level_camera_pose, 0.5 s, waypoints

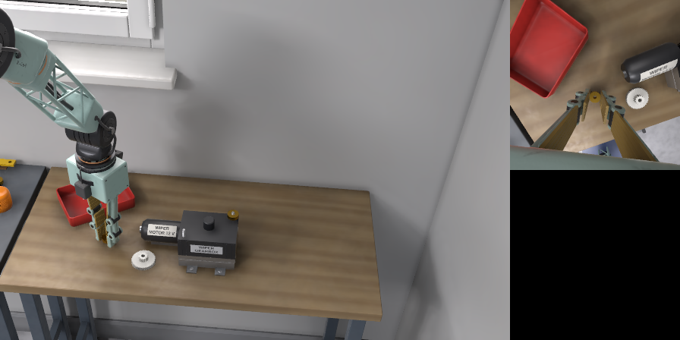R -315 1202 1128, 0 100 -1, 83 -1 -56, 26. Camera 1237, 3 65 76, 100 -5 0
R421800532500600499583499444026

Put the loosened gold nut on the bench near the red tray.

R421803532500600500582500443044
